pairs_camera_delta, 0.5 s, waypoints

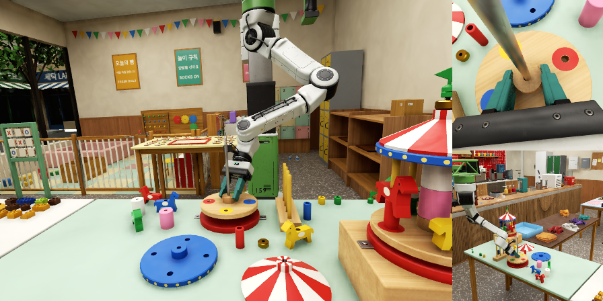R 10 149 799, -33 83 -46, -86 -6 51, 40. Base. Camera 382, -5 -98 -20

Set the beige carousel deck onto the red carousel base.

position x=+1 y=+18 z=+3 rotation rx=+0.3 ry=-0.4 rz=-0.3 grip=+14 | base forward=+0 left=+0 turn_left=+0.0
